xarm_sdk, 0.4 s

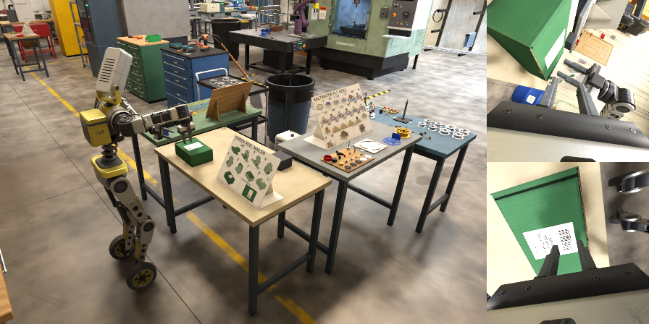R 484 -40 138, 4 0 -100, -100 1 -4, 34. L 418 57 167, 60 -78 -16, 26 0 97, 36. Base. Camera -454 -1937 1120, 52 70 -48, 80 -60 0
right.set_servo_cartesian([484.0, -40.1, 138.4, -177.8, 0.1, -90.8])
right.set_gripper_position(262)
left.set_servo_cartesian([417.6, 57.5, 167.1, 99.7, 11.4, 39.6])
left.set_gripper_position(279)
base.move(0.0, 0.0, 0.0)

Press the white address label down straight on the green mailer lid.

right.set_servo_cartesian([473.3, -101.7, 197.3, -177.8, 0.1, -90.8])
right.set_gripper_position(542)
left.set_servo_cartesian([417.0, 90.3, 189.6, 99.6, 11.4, 39.6])
left.set_gripper_position(590)
base.move(0.0, 0.1, 0.0)
